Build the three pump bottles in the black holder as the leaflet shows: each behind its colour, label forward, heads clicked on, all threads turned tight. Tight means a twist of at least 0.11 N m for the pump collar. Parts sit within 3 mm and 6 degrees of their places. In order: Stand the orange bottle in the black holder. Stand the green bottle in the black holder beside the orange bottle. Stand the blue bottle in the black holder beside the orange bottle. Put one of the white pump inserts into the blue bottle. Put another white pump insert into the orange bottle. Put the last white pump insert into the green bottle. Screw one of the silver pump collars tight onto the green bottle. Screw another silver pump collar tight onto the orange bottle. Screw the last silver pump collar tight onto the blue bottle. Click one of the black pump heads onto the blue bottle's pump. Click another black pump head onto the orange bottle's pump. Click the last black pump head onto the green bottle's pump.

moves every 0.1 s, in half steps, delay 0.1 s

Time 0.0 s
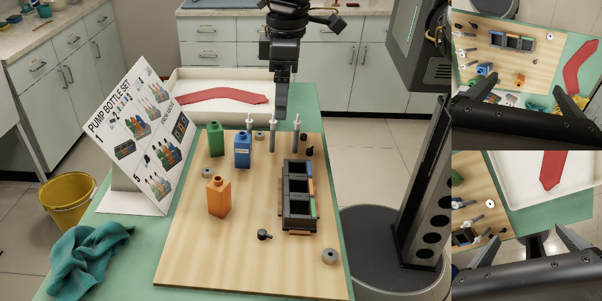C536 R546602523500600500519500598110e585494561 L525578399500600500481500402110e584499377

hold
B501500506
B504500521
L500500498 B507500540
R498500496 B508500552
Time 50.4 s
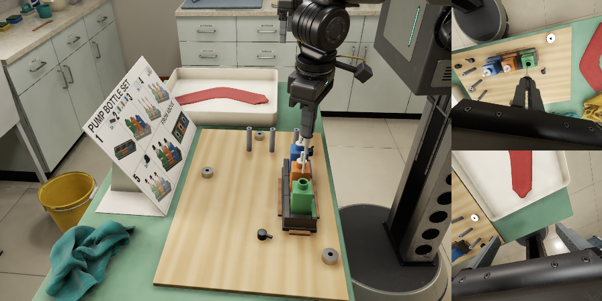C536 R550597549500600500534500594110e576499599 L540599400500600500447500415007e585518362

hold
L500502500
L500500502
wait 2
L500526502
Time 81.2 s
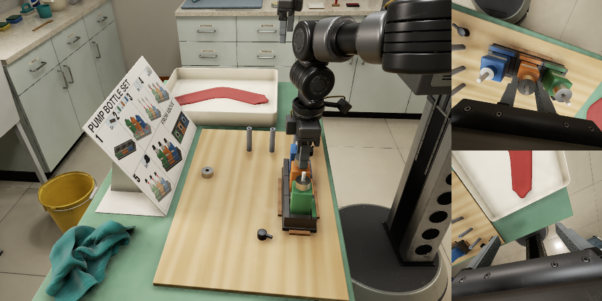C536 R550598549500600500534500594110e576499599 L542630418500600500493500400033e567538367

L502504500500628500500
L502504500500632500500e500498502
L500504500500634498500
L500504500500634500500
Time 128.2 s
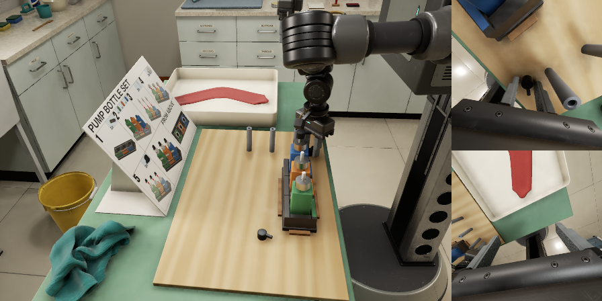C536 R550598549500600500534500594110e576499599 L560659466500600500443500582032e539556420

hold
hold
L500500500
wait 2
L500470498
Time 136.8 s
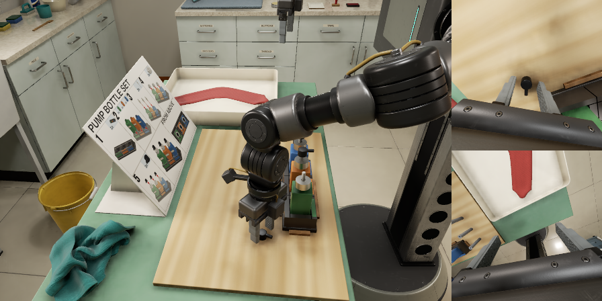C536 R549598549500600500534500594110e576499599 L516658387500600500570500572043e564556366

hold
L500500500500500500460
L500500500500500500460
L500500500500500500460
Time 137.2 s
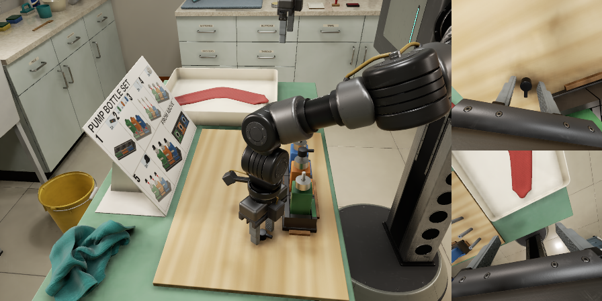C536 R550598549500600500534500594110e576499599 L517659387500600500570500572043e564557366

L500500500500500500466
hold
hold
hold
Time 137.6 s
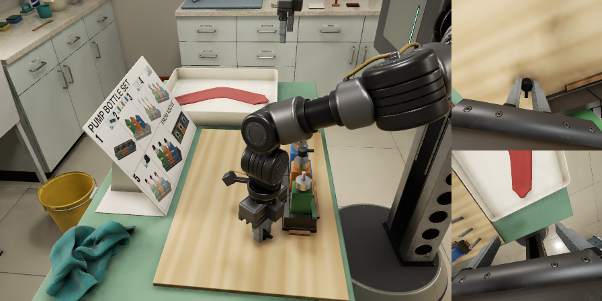C536 R549598549500600500534500594110e576499599 L517659387500600500570500572021e564557366

hold
L502470502
L504436502500498500500
L509396507500494500500
L521378512500488500500
L537368519500480500500
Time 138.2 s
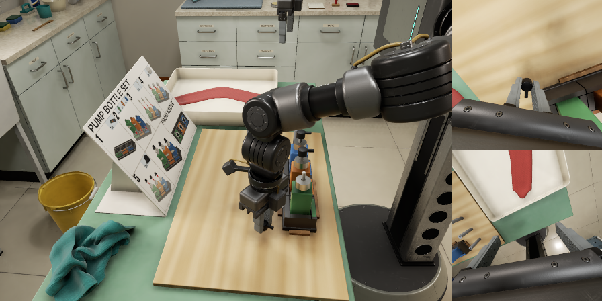C536 R549598549500600500534500594110e576499599 L517649387500600500569500573021e567551364

L552376526500472498500e540436479
L567394534500464498500e542434483
L577418541500460498500e539440487
L577444541500460498500e535454489
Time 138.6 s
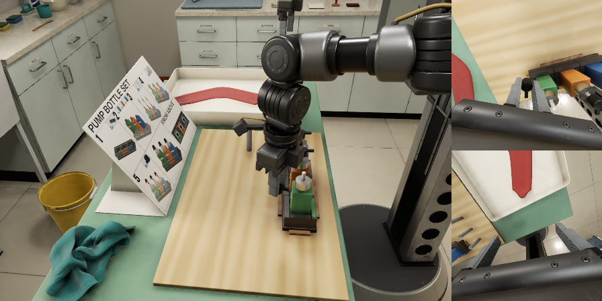C536 R550598549500600500534500594110e576499599 L526626392499600500555500583021e575539360

L565466534500464498500e525466494
L546492524500474498500e514480497
L527510514500484498500
L511514507
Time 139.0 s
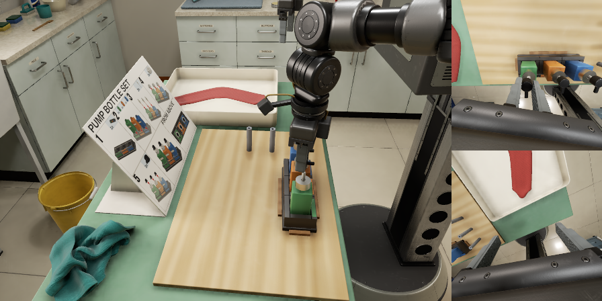C536 R550597549500600500534500594110e576499599 L539618399499600500534501594021e580532358

L504506502
hold
hold
L500508500
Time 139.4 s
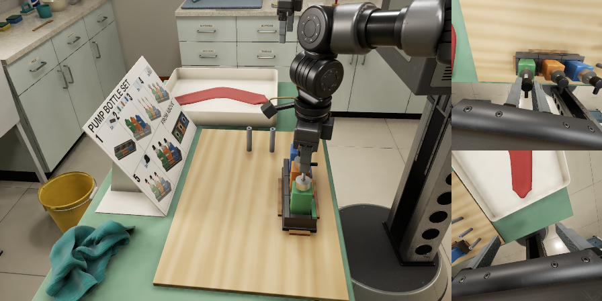C536 R549598549500600500534500594110e576499599 L540619400500600500532500595021e580532358

L500518500
L500524498
L500524498
L500522500
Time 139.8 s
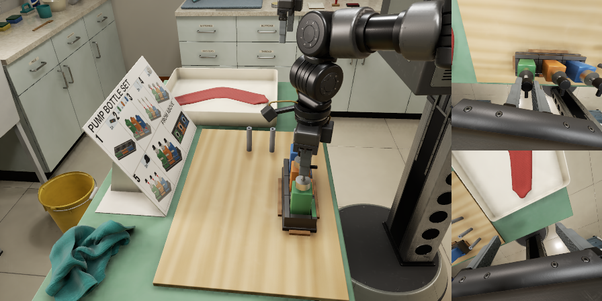C536 R549598549500600500534500594110e576499599 L540622399500600500532500595021e580534358

L502524500
L502522500
hold
hold
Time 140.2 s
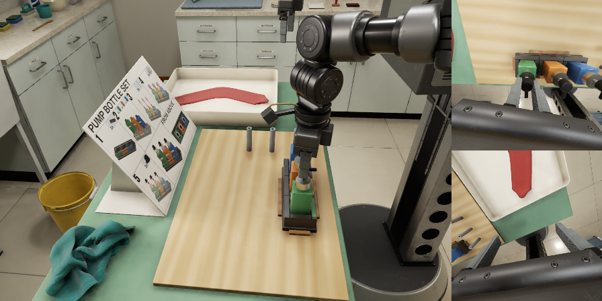C536 R550598549500600500534500594110e576499599 L540623400499600499532501595021e579535358

L502514500
hold
L502516500
L502518498
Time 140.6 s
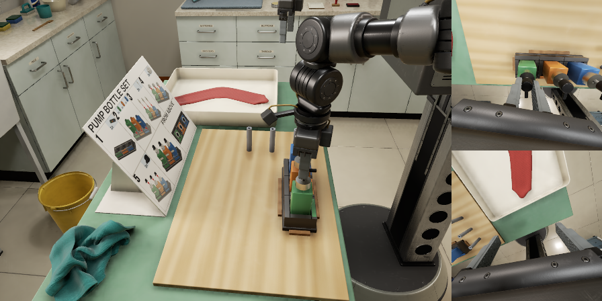C536 R550598549500600500534500594110e576499599 L540624400499600499532501595021e579535358

L502520498
hold
L502520500
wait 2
L502514500
L502506500
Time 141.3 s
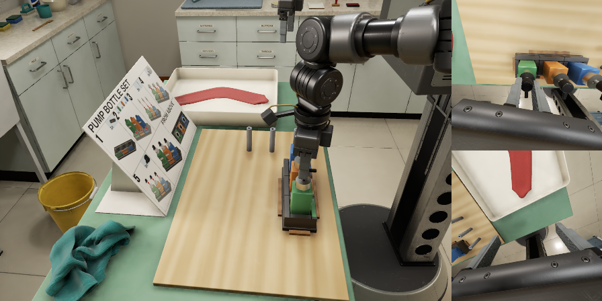C536 R550598549500600500534500594110e576499599 L540624399499600499531501595021e579535358

L502502500
L502500500502500498511
hold
L502500500500500500500
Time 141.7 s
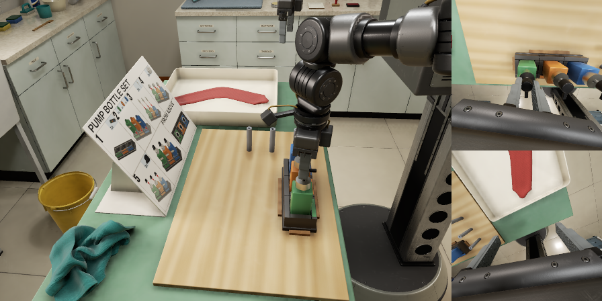C536 R549598549500600500534500594110e576499599 L540624399500600500531500595028e579535358

hold
hold
hold
L498476498
L495450492500500500540
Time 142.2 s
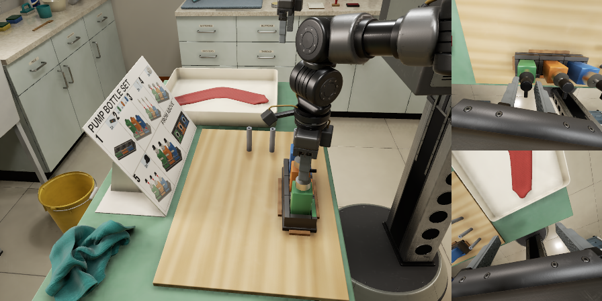C536 R549598549500600500534500594110e576499599 L540624399500600500532500595032e579535357

L484420477500500500540e522460500
L475408460500500500540e528444504
L465412443500500500540e525442508
L459428434500500500540e517456509
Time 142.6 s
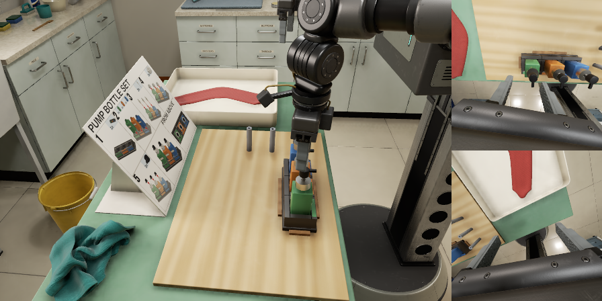C536 R550597549500600500534500594110e576499599 L537608394500600500531500595062e583528357

L459450436500500500540
L467468445500500500527e501478512
L477488460e497482512
L486502477498500500500e495488510
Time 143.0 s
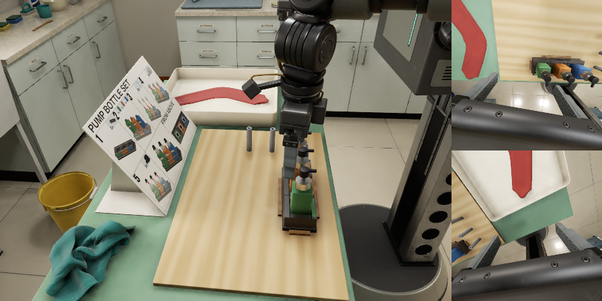C536 R549598549500600500534500594110e576499599 L530599382500600501531499595110e586521359

L493506489
hold
hold
hold
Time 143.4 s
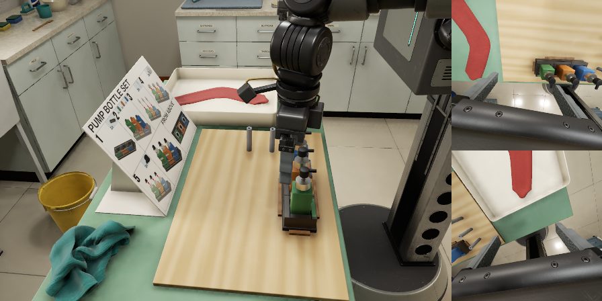C536 R549598549500600500534500594110e576499599 L528600380500600500531500595110e585520360

hold
hold
hold
hold
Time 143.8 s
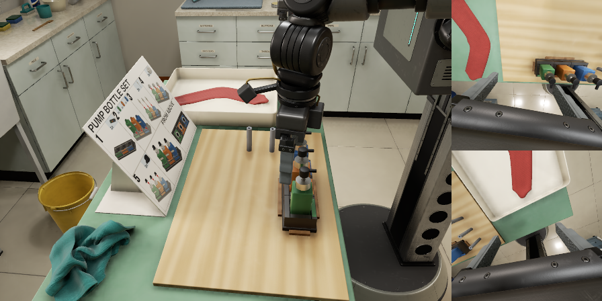C536 R550598549500600500534500594110e576499599 L528600380500600500531500595110e585520360

hold
hold
hold
hold
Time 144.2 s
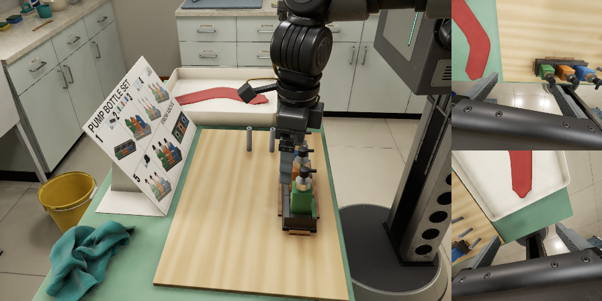C536 R549598549500600500534500594110e576499599 L528600380500600500531500595110e585520360

done
